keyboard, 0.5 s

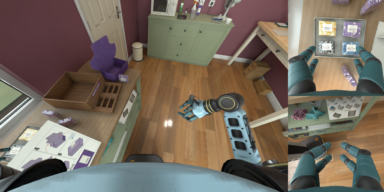R 222 497 244, -48 85 22, 42 0 91, 22, tips 19 -19 131, 19 19 131, -19 19 131, -19 -19 131. L -690 504 44, 3 95 31, 99 1 -12, 98, tips 19 58 131, 19 -57 131, -19 -56 131, -19 57 131. Base. Head 0 54. Camera 1477, 0 81 58, 100 0 0

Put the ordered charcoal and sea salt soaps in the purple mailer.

R> x1 L> a33 f81 w15 k6 q2 j2 x11 thumb 0 -5 1 index 0 6 1 middle 0 6 1 ring 0 -6 1
